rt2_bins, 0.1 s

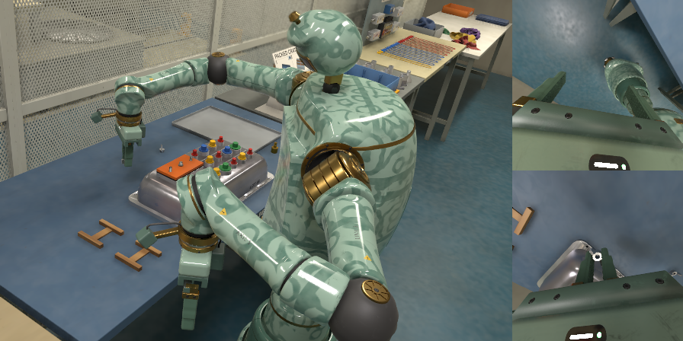R 538 -244 110, 1 0 -100, 44 -90 1, 15. L 294 383 211, 0 0 -100, 0 -100 0, 110. Base. Camera 279 1041 839, -8 -87 -48, -99 1 15

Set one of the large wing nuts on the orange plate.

0 112 132 137 128 128 116 235 128 128 128 128 128 128 0 128 128 128
